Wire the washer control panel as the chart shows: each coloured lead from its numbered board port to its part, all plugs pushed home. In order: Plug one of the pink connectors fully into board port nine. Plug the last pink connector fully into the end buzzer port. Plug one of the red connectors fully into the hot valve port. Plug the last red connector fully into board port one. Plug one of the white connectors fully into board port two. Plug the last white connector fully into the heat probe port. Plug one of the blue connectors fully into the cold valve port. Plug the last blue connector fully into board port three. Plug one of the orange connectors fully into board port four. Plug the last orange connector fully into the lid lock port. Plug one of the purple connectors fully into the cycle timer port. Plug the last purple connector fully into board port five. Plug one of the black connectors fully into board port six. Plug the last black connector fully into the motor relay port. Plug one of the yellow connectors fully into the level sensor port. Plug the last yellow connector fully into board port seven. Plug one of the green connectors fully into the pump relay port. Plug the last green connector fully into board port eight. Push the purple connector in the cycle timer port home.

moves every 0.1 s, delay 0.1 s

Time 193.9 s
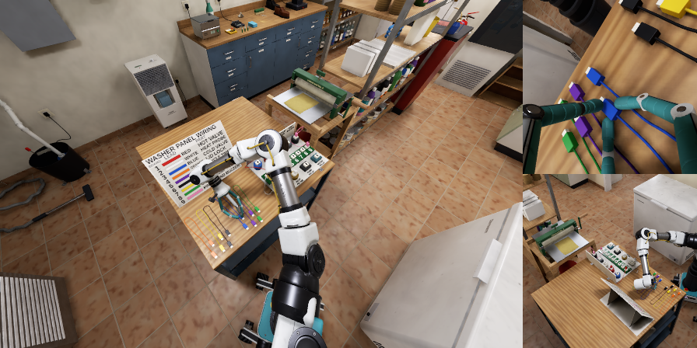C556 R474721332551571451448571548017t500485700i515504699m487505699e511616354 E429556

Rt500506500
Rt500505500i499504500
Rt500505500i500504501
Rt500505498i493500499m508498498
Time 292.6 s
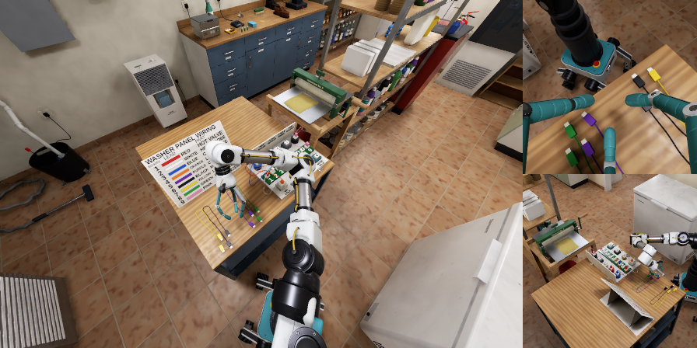C556 R471688318520582447416543534044t500472700i524514699m475514700e546660364 E429556

R455504458505516465500e419492495
R461504463507513468500e430484492
R469504471508510474500e445482491
R481502481506507483500e466487493
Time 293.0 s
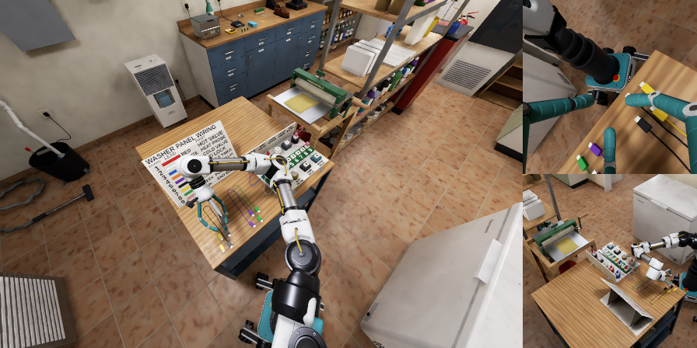C556 R459689306541573445444567549044t500472700i524514699m475514700e519662364 E429556

hold
hold
hold
hold
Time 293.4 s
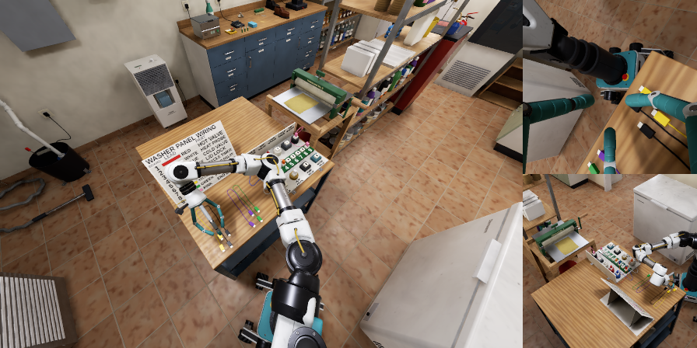C556 R456690303546571446454571554044t500472700i524514699m475514700e510658362 E429556

hold
B497495500
B493483500
B487468500
B482455500
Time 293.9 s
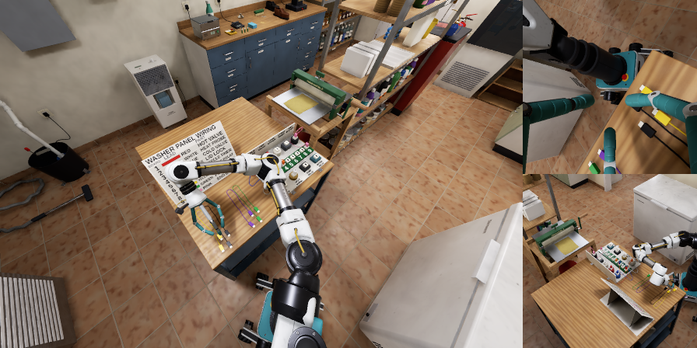C556 R457690304546571447454571554044t500472700i524514699m475514700e511658365 E429556

B478446500
B477441499
B476441499
B477445500
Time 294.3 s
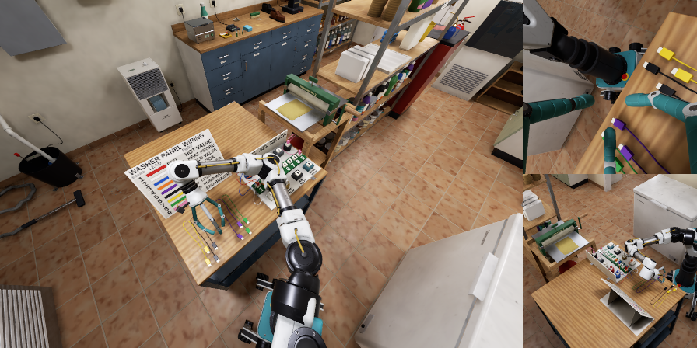C556 R457690305546571446454571554044t500472700i524514699m475514700e511659365 E429556

B480453500
B485463499
B490475499
B495488500
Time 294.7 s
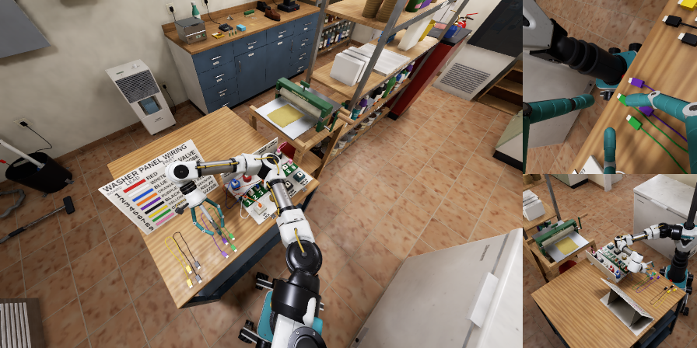C557 R455690302546571446454571554044t500472700i524514699m475514700e508658360 E429556

hold
hold
hold
hold
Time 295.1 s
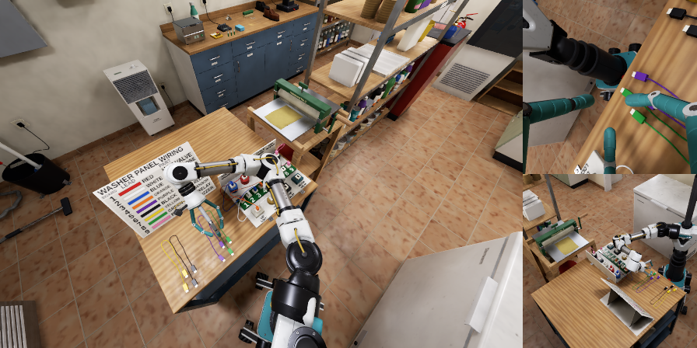C557 R455690301546571446454571554044t500472700i524514699m475514700e508658360 E429556

hold
hold
hold
hold
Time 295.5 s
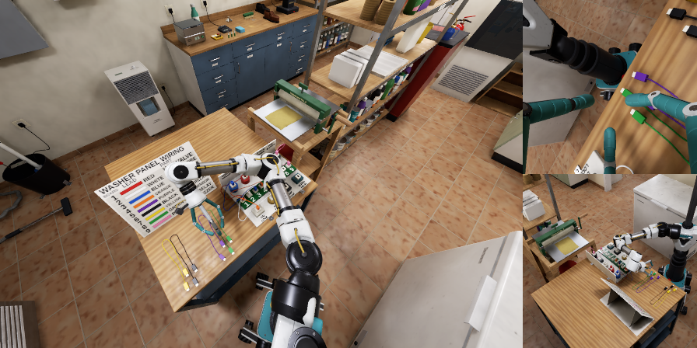C556 R456690303546571446454571554044t500472700i524514699m475514700e510658362 E429556

hold
R500510497
R499521495
R498535492500499500500
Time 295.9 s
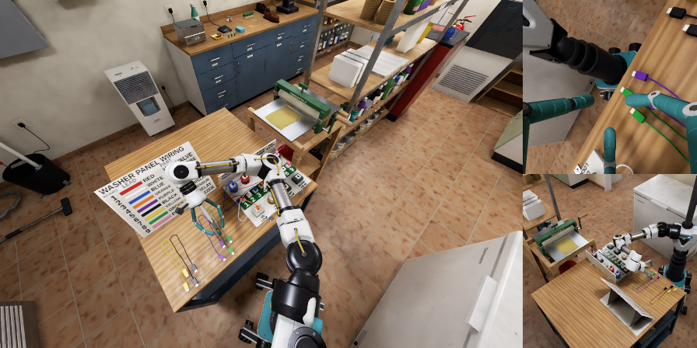C556 R456691303546571446454571554044t500472700i524514699m475514700e510658362 E429556

R497542491
R497547490
R496547490500499500500
R497543491
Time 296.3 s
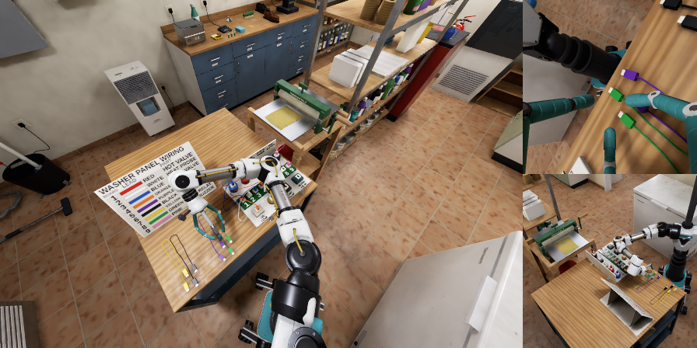C556 R455703301547570447454571553044t500472700i524514699m475514700e509663362 E429556

R497535492
R499523494
hold
R500504498
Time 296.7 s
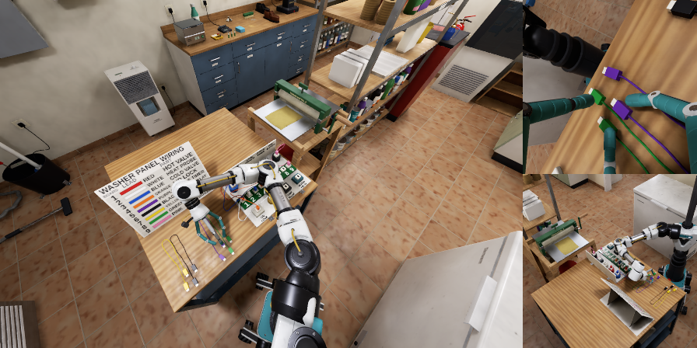C556 R454715298547570447454571553044t500472700i524514699m475514700e508668361 E429556

hold
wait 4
R501498500
hold
hold
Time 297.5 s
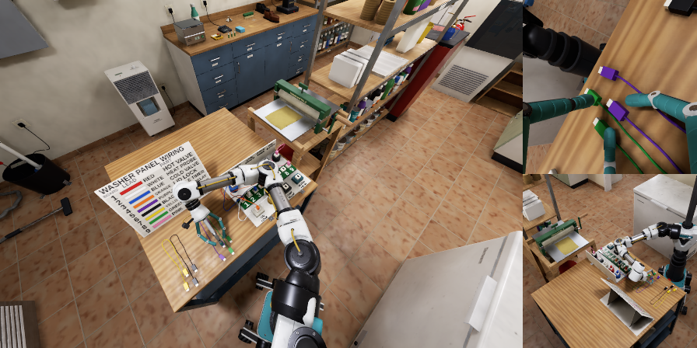C556 R454717298547570447454571553044t500472700i524514699m475514700e508669361 E429556

hold
R501499499
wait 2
R501502499t500505500i496497500m504497500
R501504498
R502508498t500505500i496498500m504497500
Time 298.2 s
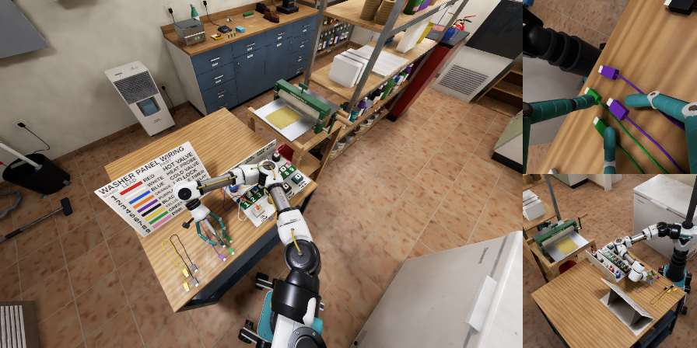C556 R454717299547570447454571553039t500474700i523513699m477513700e509669361 E429556

R502510497t500505500i496498500m505498500
R502511498t500505500i496498500m505498500
R501510498500501501500t500505500i496498500m505498500
R500507499t500505500i496498500m504497500
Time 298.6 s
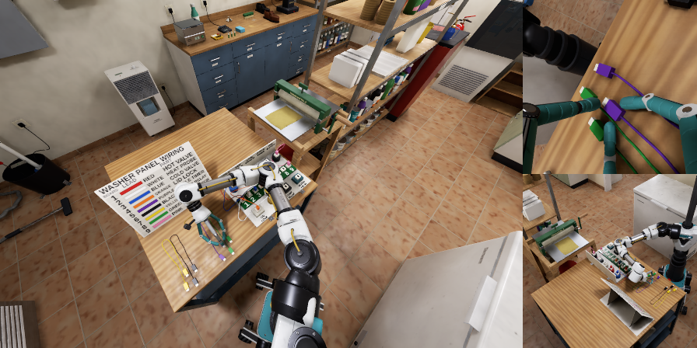C556 R454720298547570447454571553026t500481699i518510699m483510699e509670361 E429556

R500504498t500505500i496498500m504498500
R501503498t500505500i496499500m505500500
Rt500505500i496500501m505500501
Rt500505500i496500501
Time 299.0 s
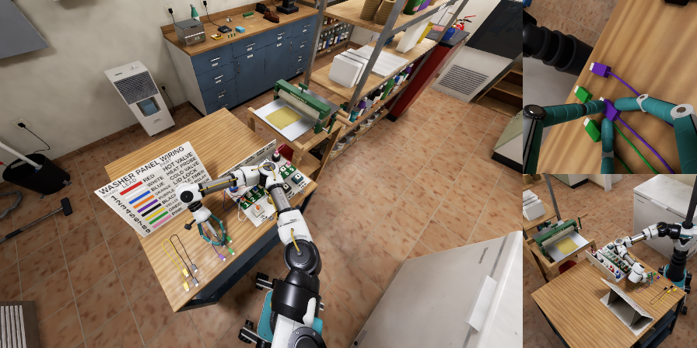C556 R454722298546571446453571553015t500487699i514505699m486504699e509671361 E429556

Rt500505500i500503501m500504501
Rt500505500
Rt500503499i494500499m506500499
Rt500508496i487496496m514496496
Rt500513494i480491493m520492493
Rt500514494i478491491m522491491
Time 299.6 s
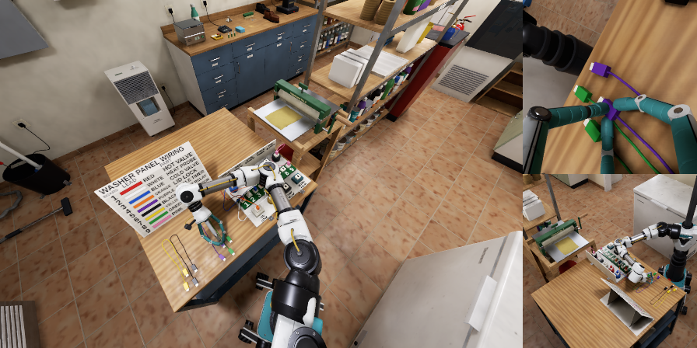C556 R454722298546571446453571553008t500493698i512504699m488503699e509671361 E429556

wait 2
R501489498
R501476499
R501460503499500502500
R500451511497500505500
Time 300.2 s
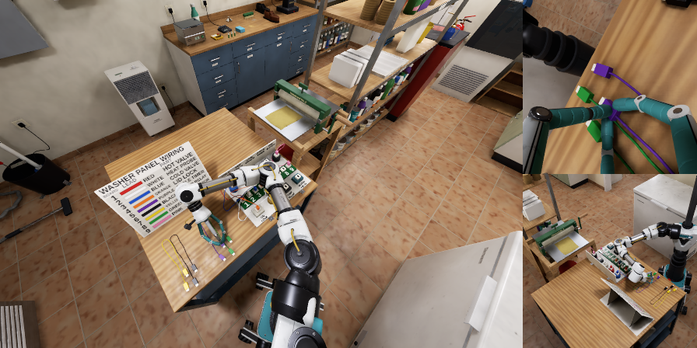C556 R454720298546570446454571553006t500497697i512504699m488503699e510670361 E429556

R500449529493499514500e524479508
R500451549489499523500e541478511
R500455565487498531500
R501457574487497536500
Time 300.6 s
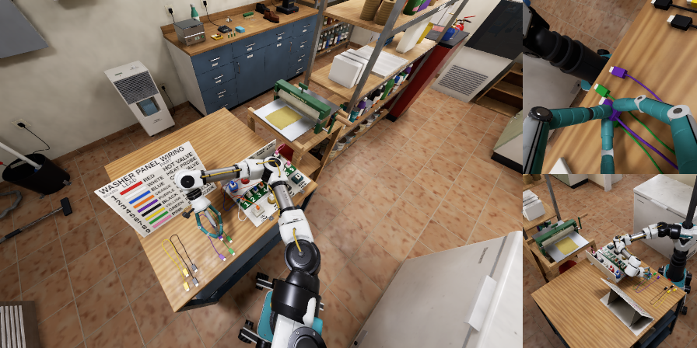C556 R453705306538572442445568549006t500497697i512504699m488503699e516664363 E429556

R500459577491496538500
R501459577496496539500
R504461576501495539500
R508463576505493540500
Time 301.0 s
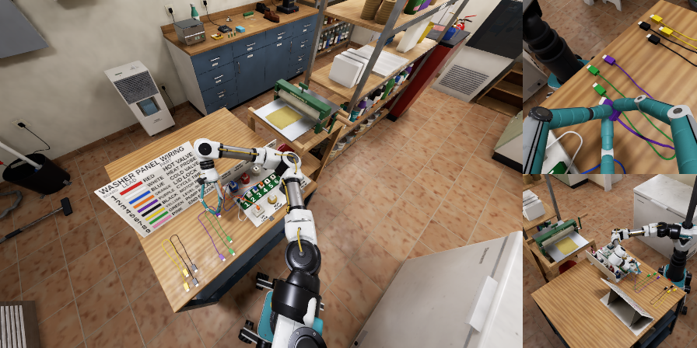C556 R451692328510574434420546539006t500497697i512504699m488503699e533659365 E429556

R518469576509490539500
R528475575512487538500
R541484570515483535500
R551491566517480533500
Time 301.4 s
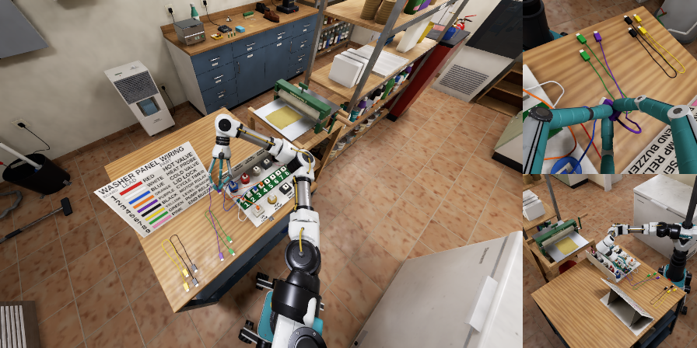C556 R453682353483577438406506533006t500497697i512504699m488503699e546655365 E429556

R559499560518477529500
R564503556519476527500
R567506554519475524500
R568507553520475523500e537490486
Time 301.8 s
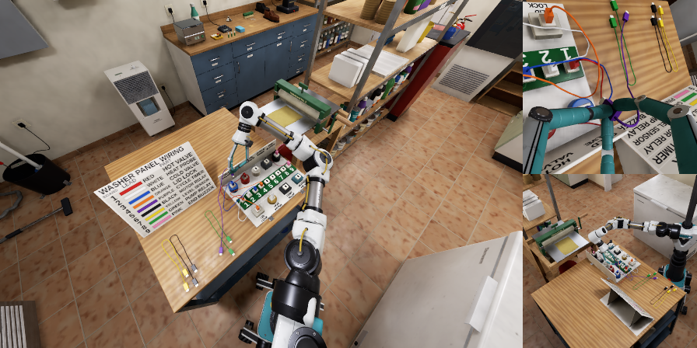C556 R468681375469579447405469508006t500497697i512504699m488503699e563650361 E429556

R568507552521474521500
R568508552521474520500
R566510551521474518500
R563513550520476517500
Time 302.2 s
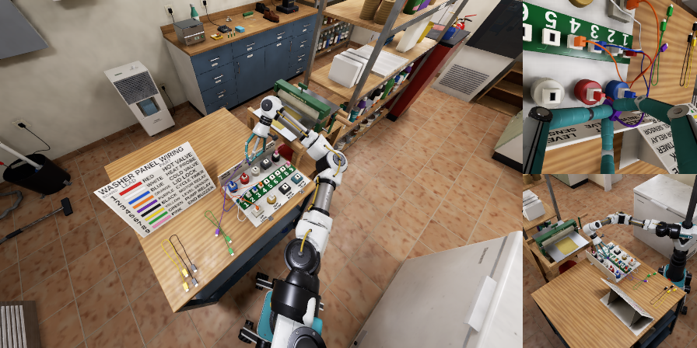C556 R486684390463581454416450479006t500497697i512504699m488503699e574647356 E429556

R552520542517481513500
R539528533513486509500
R524533522
R514532515
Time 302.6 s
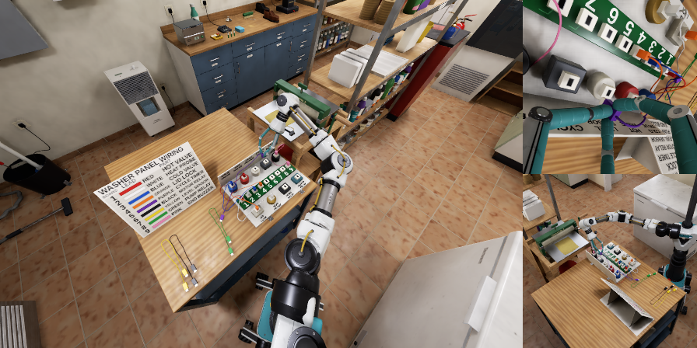C556 R505690408459582461436443448006t500497697i512504699m488503699e577646354 E429556

R507522508
hold
R501503499501500500500
hold
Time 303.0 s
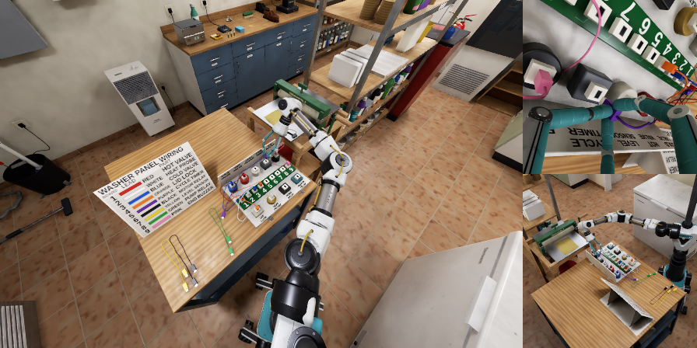C556 R509699412459583462439444444006t500497697i512504699m488503699e577647355 E429556

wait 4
R500498498
hold
hold
R501503499498499503500
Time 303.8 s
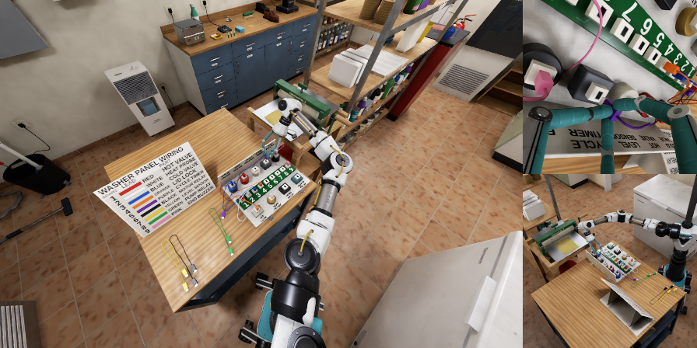C556 R509699412459583462439444444006t500497697i512504699m488503699e577647354 E429556

R502508499496499506500
R502510500
R502508499498500504500
R500505498499500502500
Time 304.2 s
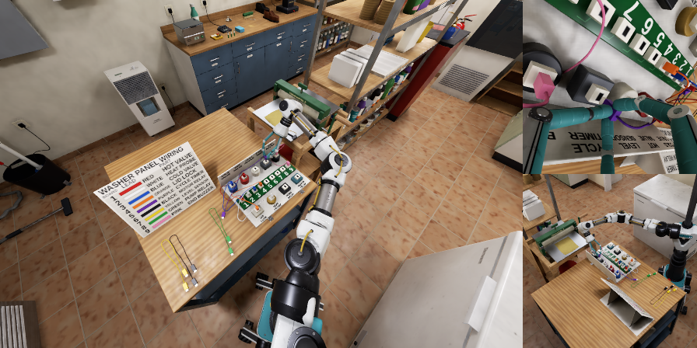C556 R509701412456580459442440445006t500497697i512504699m488503699e577647355 E429556

R500503497499500502500
R500503498
R500503498499500502500
hold
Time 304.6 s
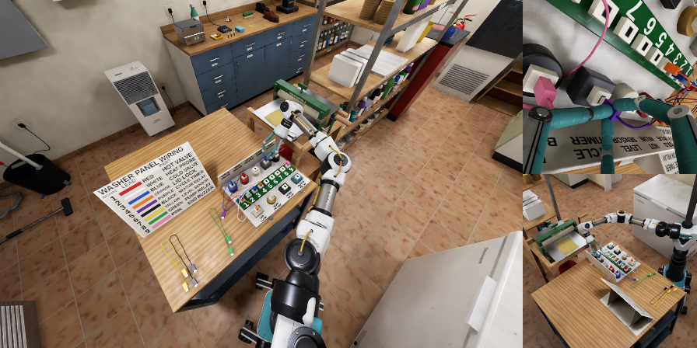C556 R509703412454578458443438446006t500497697i512504699m488503699e576647355 E429556

R500502498499500501500
hold
hold
hold
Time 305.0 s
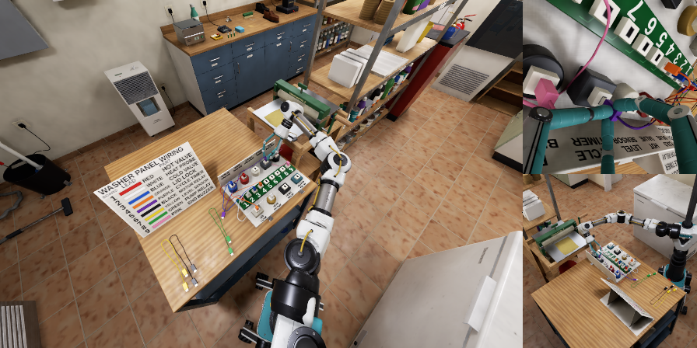C556 R509703412453578458443437447005t500497696i512504699m488503699e576648355 E429556

Rt500491504
Rt500489503i487494495m513494495
Rt500489504m513495496
Rt500491502i488497496m513498496
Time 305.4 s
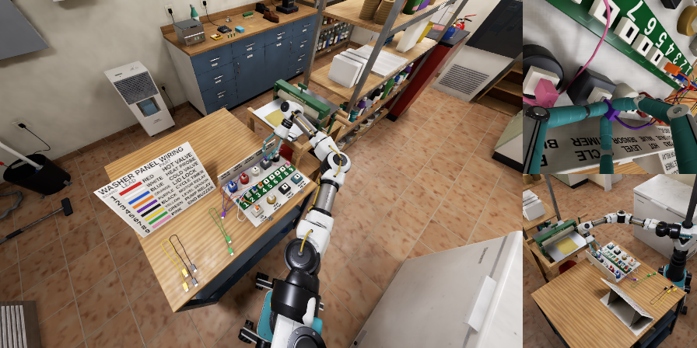C556 R509703412453578458443437447011t500489699i512502699m488501699e576648355 E429556

Rt500499500
Rt500503499
hold
hold
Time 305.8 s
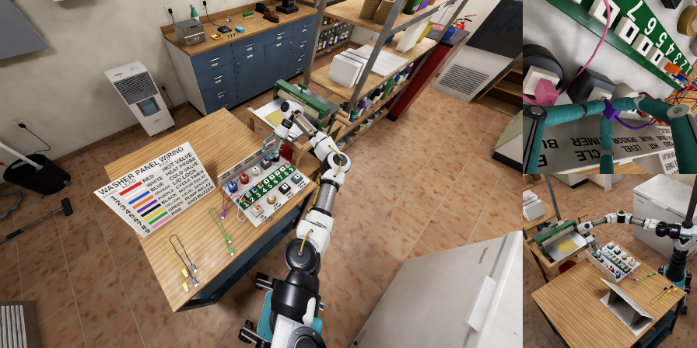C556 R509703412453578458443437447012t500488700i512503699m488502699e576648356 E429556

hold
R498501497t500501500
R497501496
hold
hold
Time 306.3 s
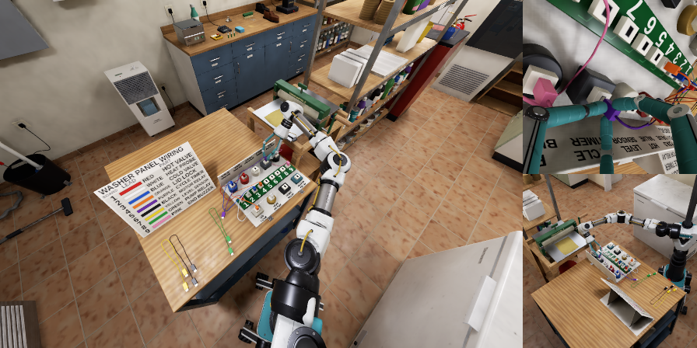C556 R508703412453578458443437447010t500490699i512503699m488502699e576648356 E429556

Rt500501500
Rt500501499
hold
hold
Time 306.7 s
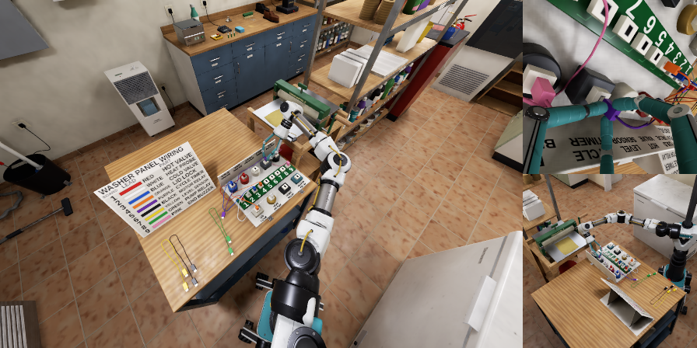C556 R508703412453578458443437447010t500490699i512503699m488502699e576648355 E429556

Rt500500501i475491489m524492489
Ri474491489m525492489
hold
Rm525495491
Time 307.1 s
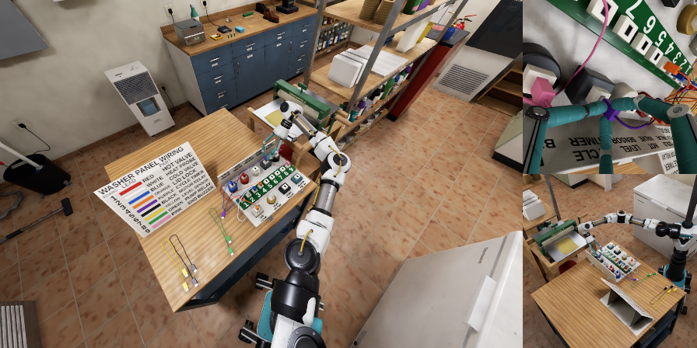C556 R508703412453578458443437447010t500489700i512502698m489501698e576648356 E429556

Rt500502500
Ri475492490
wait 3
R500501498501500499500
R500502498502500498500
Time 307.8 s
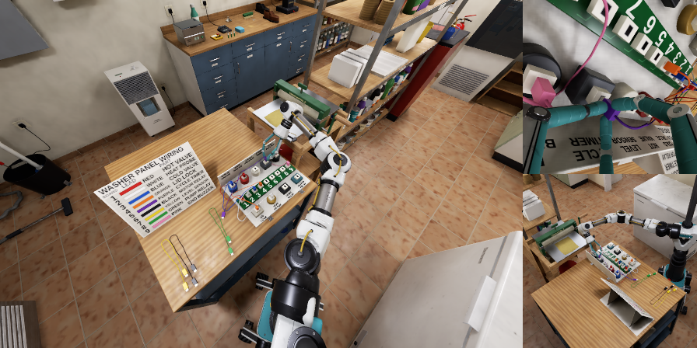C556 R508703412453578458443437447009t500490700i512502698m489501698e576648356 E429556

R500503498
R500505498
R500506498
R500507498
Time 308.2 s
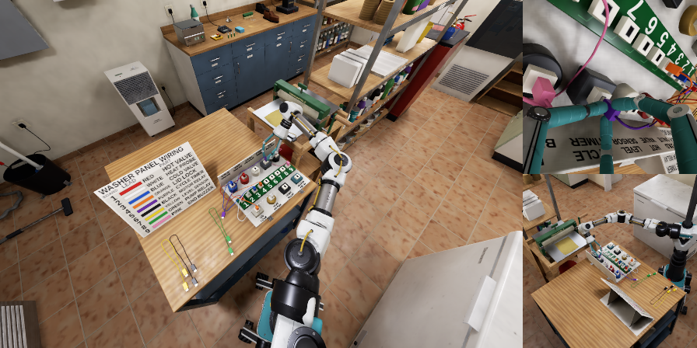C556 R508703412454579460442439446009t500490700i512502698m489501698e577647355 E429556

hold
hold
hold
hold
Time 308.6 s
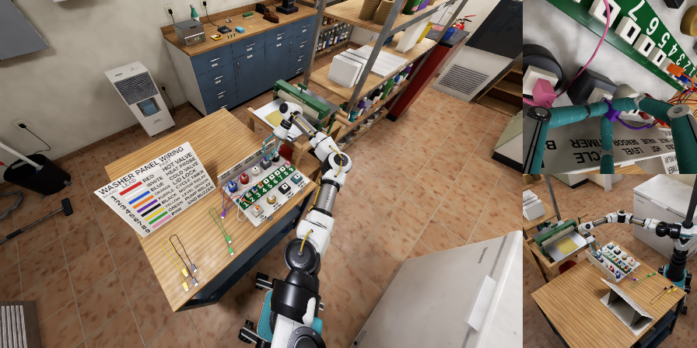C556 R508704413454579460442439445009t500491700i512503698m489502698e577647356 E429556

R500502498
R500500498
R500499498
hold
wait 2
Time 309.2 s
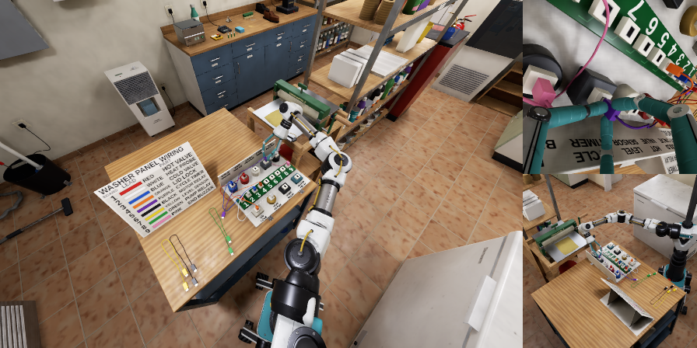C556 R508704412455579460442439445009t500490700i512502698m489502698e577647355 E429556

Rt500486499i513507500m487507500
Rt500489498i513508499m487508499
Rt500489498i512507498m488507498
R501500499500500500500t500495500i505505500m494505500
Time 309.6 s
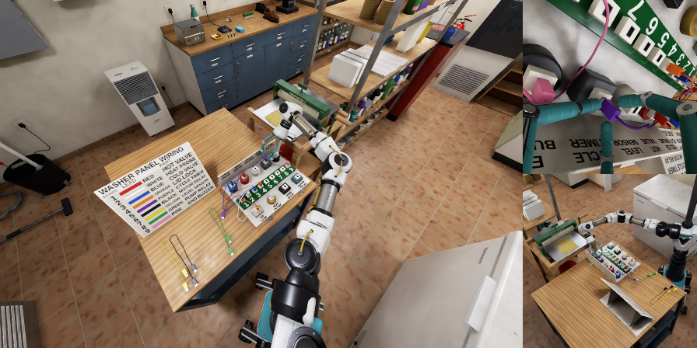C556 R508704412455580460442439445030t500481698i522508698m479508698e577647355 E429556

Rt500499502i497501502m503501502
Rt500501502i495500503m505500503
Ri494499502m506499502
hold
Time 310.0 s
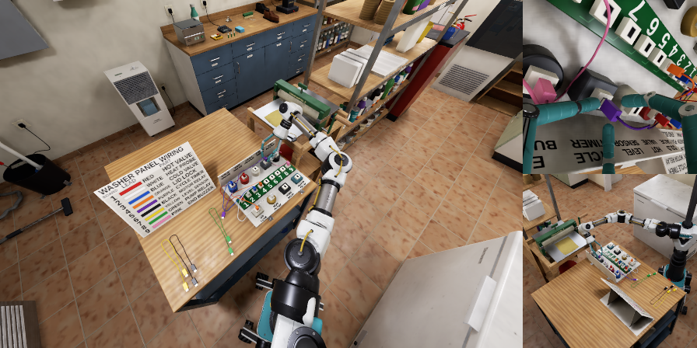C556 R508704412455580460442440445031t500480700i520510699m480510700e577647355 E429556

Rm502500500
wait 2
R500495498503500497500
R499490497506500493500
R498487496510500488500
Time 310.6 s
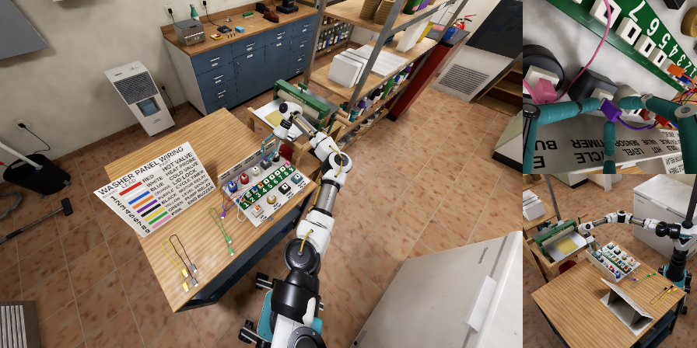C556 R508704412456580460442440445027t500480700i518510700m482510700e577647355 E429556

R497485495514500484500
R495485493520501477500e504495497
R494486492525502472500e501495499
R493488492525502472500
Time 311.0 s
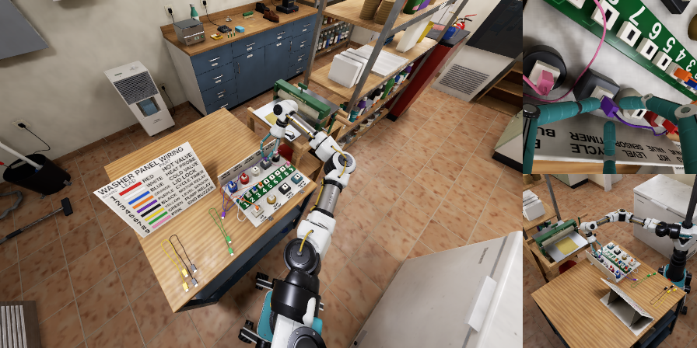C556 R508701412470591472433459438027t500480700i518510700m482510700e580645353 E429556

R493490493522502476500
R495493495515501484500
R498496497
hold
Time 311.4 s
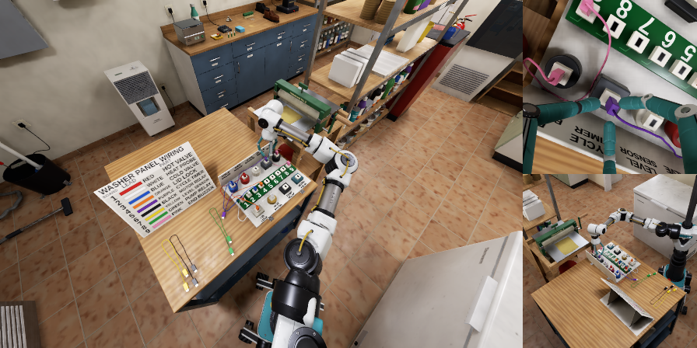C556 R509698411496600497425495434027t500480700i518510700m483510700e580643353 E429556

hold
hold
hold
Ri495498501m505498501
hold
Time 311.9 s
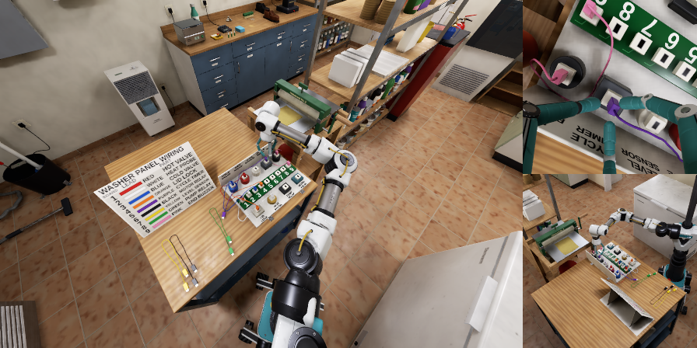C556 R509698411499600499425499434027t500480700i517510700m483510700e580643353 E429556

Ri495497500m505497500
Ri493496499m507496499
hold
Rm504498499
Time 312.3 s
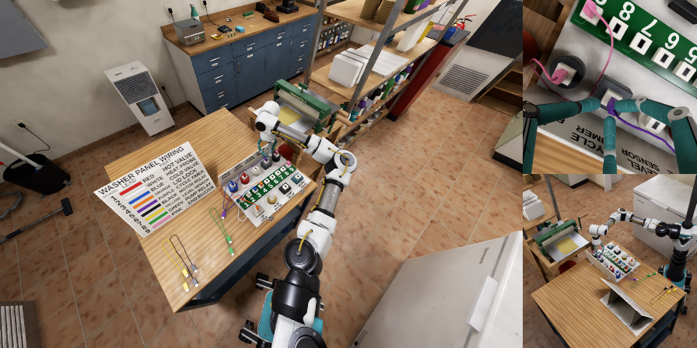C556 R509698411499600499425498433016t500480700i510506700m490506700e580643353 E429556

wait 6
R501499499
hold
hold
R501500498
R500501497
R500502497
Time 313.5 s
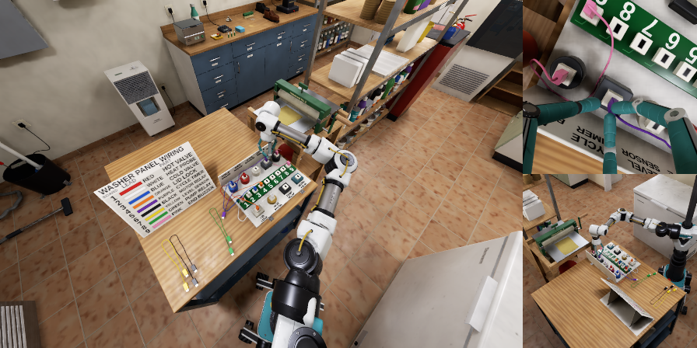C556 R509698412499600499425498433012t500480700i507504700m493504699e580643353 E429556

R500504498
R501507499
R502510500
R502513500i501500500m499501501
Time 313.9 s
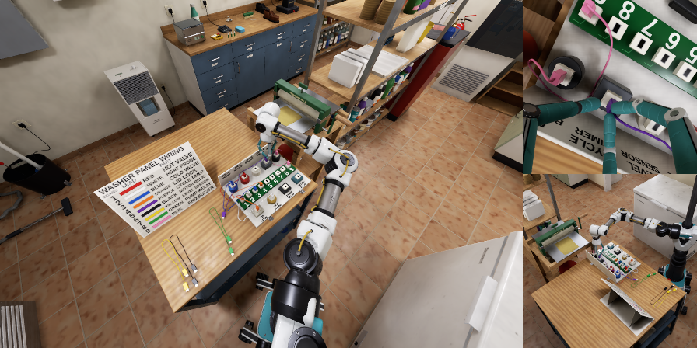C556 R509699412499600499425499434011t500480700i507504699m493503699e580643353 E429556

R501516501i502502501
R501516501i502503502m499503502
Ri502503502m499504502
R501507499i500503502m499504502
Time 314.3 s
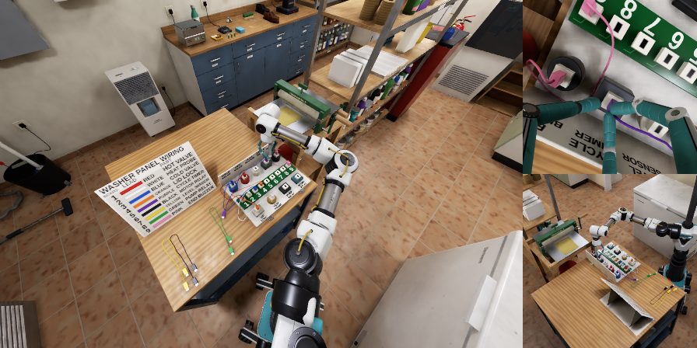C556 R509701413498600500425498434009t500480700i506503697m494503698e580643354 E429556

R500502499
R500501499
hold
R500501498i502500502m498500502
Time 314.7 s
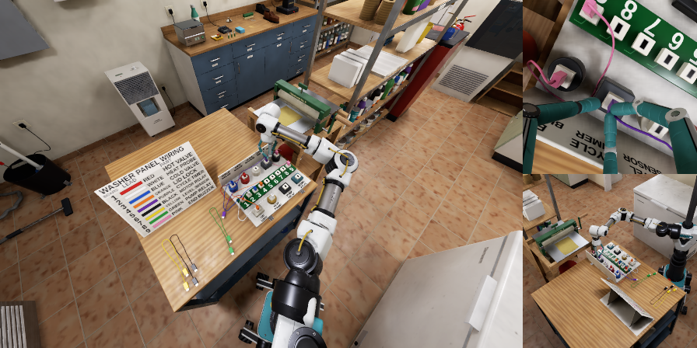C556 R509701413499600499425498434010t500480700i506505698m494504698e580643354 E429556

Ri502498502m497499502
Ri502497502m496498502
Ri503498502m495499502
R501497499i513508501m488508501
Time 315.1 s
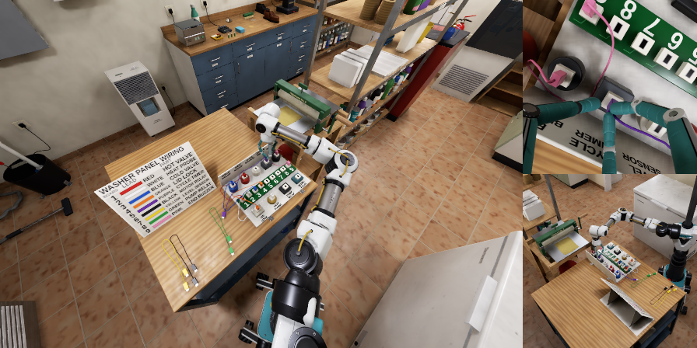C556 R509701412499600499425498433010t500480700i506503699m493503699e580642354 E429556

R501487499t500495500i520512500m481513500
R497474494499502500500t500492500i525516499m477516499
R490459485499505501500i511507499m489507499
R482454473497513502500i501501500m499501500
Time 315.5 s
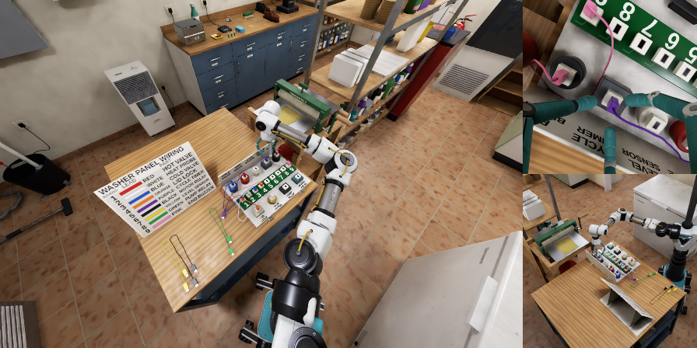C556 R509696411499600499425498434047t500474700i528516699m473516699e580642353 E429556

R473459461494523504500i496497501m504497501
R468470455491533504500
R467484454488539504500
R469495457486542503500e492505505
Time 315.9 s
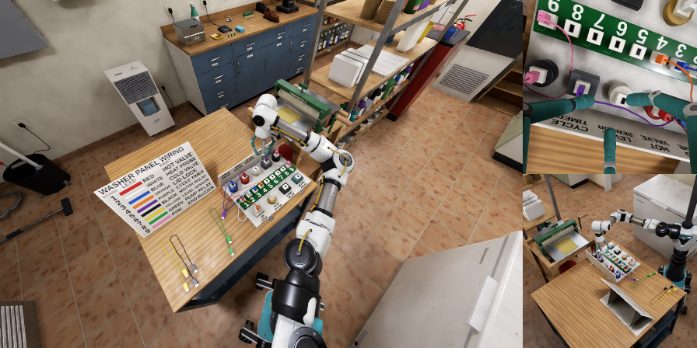C556 R500685400494600494411492455045t500472700i525514700m475514700e577643355 E429556

R470501459484543501500
R471503461483543499500
R470504461482542497500
R471504461481542495500
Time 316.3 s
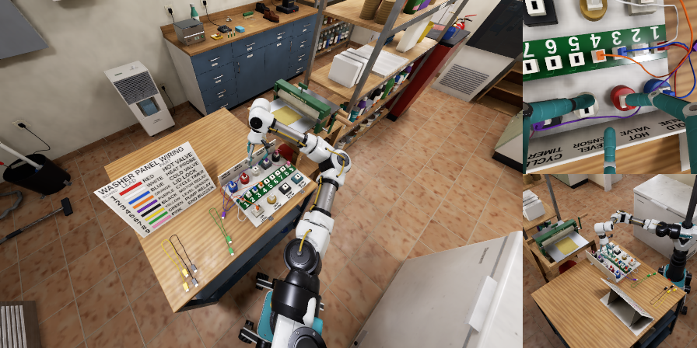C556 R490685386487597482401488502044t500472700i525514700m475514700e575645356 E429556

R471504461481541493500
R471504462480540490500
R470505462480539488500
R470505462479539486500
